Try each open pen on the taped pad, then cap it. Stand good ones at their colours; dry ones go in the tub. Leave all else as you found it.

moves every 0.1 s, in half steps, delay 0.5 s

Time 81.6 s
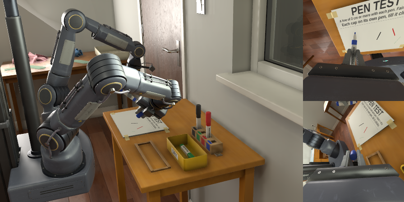C520 R482628568447555565574567504020e468562475 L462636645474596504502504400016e416539618

hold
R498498501
hold
hold
hold
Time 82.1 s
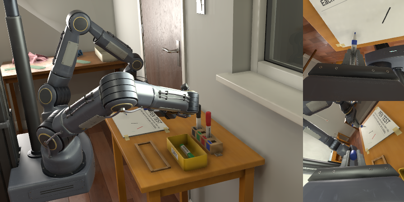C520 R490619564436527572557580520020e475573471 L451646641457590503493500400016e422541616

R496500501 L499498502
hold
R496498501
L498500501
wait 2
L498502501
L498504501
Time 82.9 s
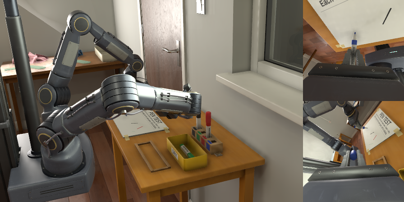C520 R491618564436526572556580521020e476574471 L451647641457590503493500400016e422541616

L498508501
L498508501
L498508501
L498498501
hold
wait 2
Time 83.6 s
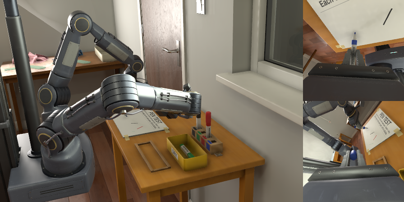C520 R491618564436526572556580521020e476574471 L451648641458590503493500400016e423541616

hold
hold
L502502499
L506504498
L510504499
L514504498
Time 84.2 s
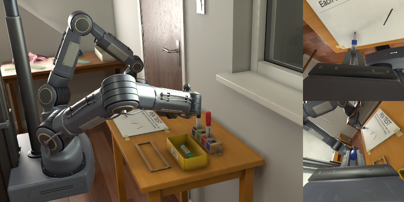C520 R491618564436526572556580521020e476574471 L451648641457590503493500400016e423542616

L516504500
L515504500
L515504500
L514504498
L514504498
L516504500
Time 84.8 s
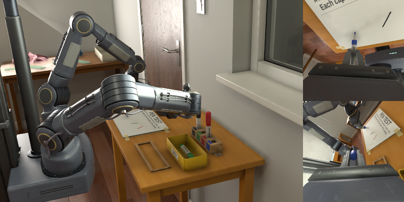C520 R491618564436526572556580521020e476574471 L453648641457590503493500400016e425542616

L516504500
L515504500
L516506498
R500496500 L516502498
R512480493 L524484496499502496500
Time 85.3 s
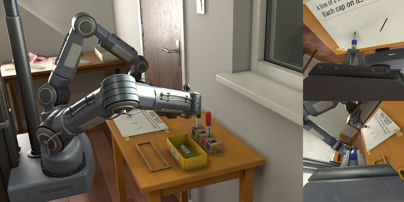C520 R491618564436526572556580521020e476574471 L456648641457590503493500400016e427544615

R527464486 L529464492496502493500
R531458483 L529452478490504484500
R524464487 L529454461485508475500
R512478493 L528460449482512470500
L526464441480512466500
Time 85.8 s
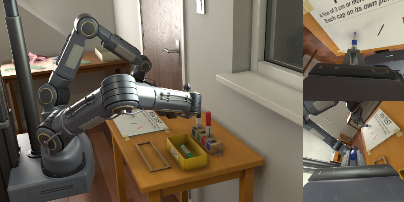C520 R491618564436526572556580521020e476574471 L460648641457590503493500400016e430545615

L525470437479512466500
L522472434479512466500
L519474433479512466500
L517476433479510468500
L517476431479510468500
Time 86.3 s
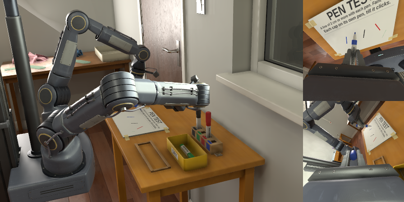C520 R498610560436526572556580521020e475573472 L469637632475597495485491402016e420540617

L516476429480512466500
L514476430480512466500
L514478430479512466500
L512478430479512466500
L512478430479512466500
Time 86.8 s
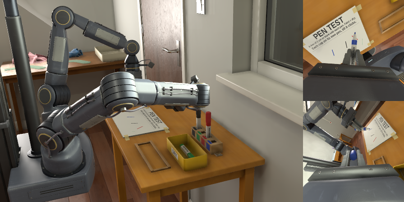C520 R497610560436526572556580521020e475573472 L474631616500598479472480406016e405536623

R498498501 L512478428479510466500
L512480428479510468500
L509478427479512466500
L508478430480512466500e505500503
L506482436484510471500e510500499
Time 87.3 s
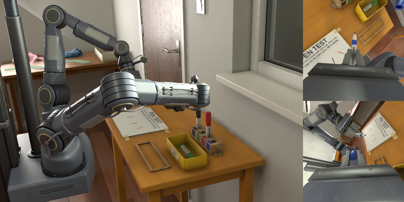C520 R497610560436526572556580521020e475573472 L478624595528587458453474415016e395535628

L504486445486508479500
L502490468
hold
L498496499499500498500
L498498501
